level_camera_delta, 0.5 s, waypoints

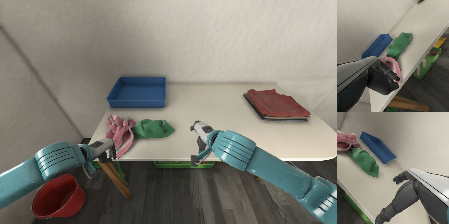R 114 425 294, -3 98 20, -14 -20 97, 96, tips 15 -12 123, 21 106 124, 5 107 126. L -232 485 256, 0 100 4, -21 4 -98, 0, tips 13 -39 123, 24 -53 126, 4 -55 125. Base. Head 0 42. Camera 559, 0 67 74, 100 0 0

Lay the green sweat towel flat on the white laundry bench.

Rt500500500i500500500m500500500 L501510525514497497524t501513501i498485500m500488500 B500500500
